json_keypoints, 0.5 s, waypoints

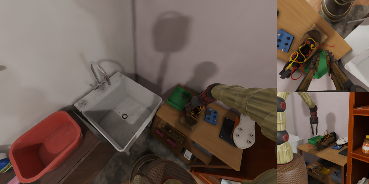R 537 151 174, 13 12 -98, -70 72 0, 22. Base. Head 39 54. Camera 33 238 844, 46 37 -81, 62 -78 0
{"arm": {"points": [521.7, 136.3, 292.5, 551.5, 136.2, 174.3, 522.2, 166.4, 174.4]}, "base": [0.0, 0.0, 0.000], "head": [0.674, 0.941]}

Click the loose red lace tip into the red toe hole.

{"arm": {"points": [526.0, 201.4, 232.5, 524.9, 180.2, 112.5, 526.8, 222.2, 112.5]}, "base": [-0.1, 0.1, 0.000], "head": [0.673, 0.941]}
